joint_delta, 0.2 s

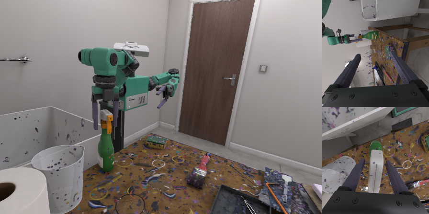R joints 134 6 99 75 44 90 128, 390 -515 172, 0 0 -100, 43 90 0, 56. L joints 136 64 -142 144 12 12 168, 330 -60 173, 11 -94 -31, -4 31 -95, 80. Torso joints 590. Camera 838 -914 418, -48 83 -27, 85 52 8

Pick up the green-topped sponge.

R506503489480497520504500 L501500500500500500500500
